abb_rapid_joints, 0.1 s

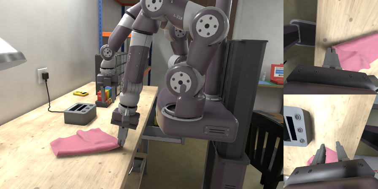R joints -20 14 27 104 0 36 -85, 390 -70 281, -1 -1 -100, -97 -26 1, 35. L joints -17 -19 74 114 -40 4 -33, 271 134 187, 15 0 -99, 99 -1 15, 2. Torso joints 777. Base. Camera 105 785 562, 14 -95 -27, -99 -16 4
T_ROB_R: MoveAbsJ [-20.0,13.7,27.1,103.8,-0.4,36.0,-84.6], vmax, fine, tool0;
T_ROB_R: g_MoveTo 35.1;
T_ROB_L: MoveAbsJ [-16.9,-19.1,73.8,114.1,-40.1,3.7,-33.4], vmax, fine, tool0;
T_ROB_L: g_MoveTo 1.9;
Set_torso [776.6];
Set_base [0.0,0.0,0.0];

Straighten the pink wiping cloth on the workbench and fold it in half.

T_ROB_R: MoveAbsJ [-23.7,17.1,27.4,101.0,-0.7,34.9,-103.2], vmax, fine, tool0;
T_ROB_L: MoveAbsJ [-17.0,-19.0,73.7,114.1,-40.4,3.7,-33.2], vmax, fine, tool0;
T_ROB_L: g_MoveTo 1.7;
Set_base [0.0,0.1,0.0];
